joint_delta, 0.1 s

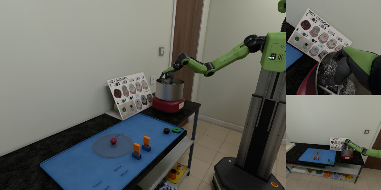R joints 31 41 80 -97 61, 532 -548 234, 1 -4 -100, 21 -98 4, 64, tips 15 6 125, 24 85 125, 6 85 126, -10 44 56. Torso joints 815. Base. Camera 1499 285 569, -63 -71 -33, -76 65 3

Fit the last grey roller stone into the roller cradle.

R500501505495500485t505550486i498474495m499475493r500500500 B500500500
